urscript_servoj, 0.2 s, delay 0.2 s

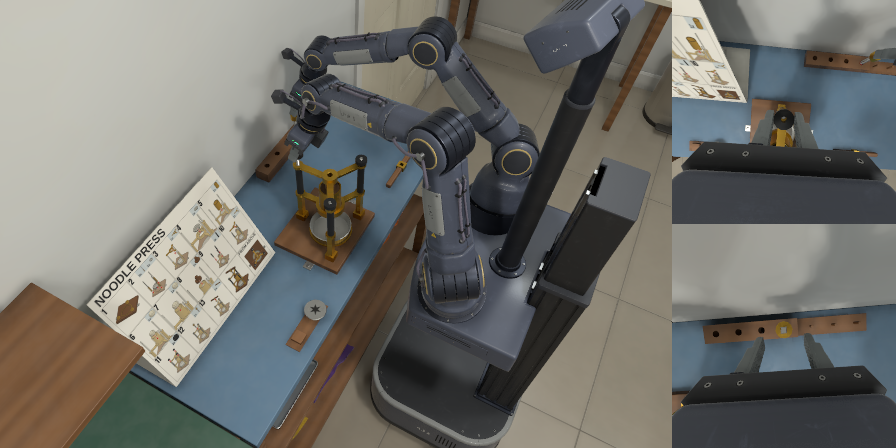R joints -17 51 -23 65 -4 47 4, 678 -186 946, 34 0 -94, 0 -100 0, 56. L joints -58 30 -43 89 -6 55 20, 515 79 1079, 34 0 -94, 0 -100 0, 28. Torso joints 499. Base. Camera -28 857 2077, 29 -51 -81, -87 -48 -1
servoj([-0.2965, 0.8896, -0.3941, 1.1264, -0.0782, 0.8274, 0.0703]) # right
rq_move(124) # right
servoj([-1.0062, 0.5162, -0.7483, 1.5592, -0.1116, 0.9645, 0.3578]) # left
rq_move(189) # left
set_torso([0.499])
set_base([0.000, 0.000, 0.0000])

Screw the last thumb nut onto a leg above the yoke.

servoj([-0.9963, 0.5259, -0.7435, 1.5895, -0.1089, 0.9239, 0.3584]) # left
rq_move(254) # left
